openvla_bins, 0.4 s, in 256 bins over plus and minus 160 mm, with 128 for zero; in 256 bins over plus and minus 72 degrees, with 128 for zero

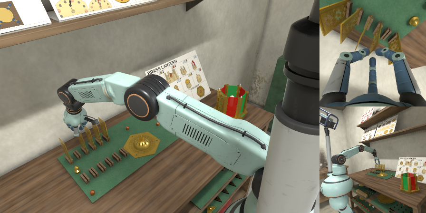R -368 104 987, -20 63 75, -72 43 -55, 17, tips 0 -17 147, 14 8 146, -14 8 147. Base. Camera 1587, -5 -82 -57

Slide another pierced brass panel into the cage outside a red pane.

129 138 137 128 127 127 11 128 133 128 125 126 128 133 126 128 128 128 128
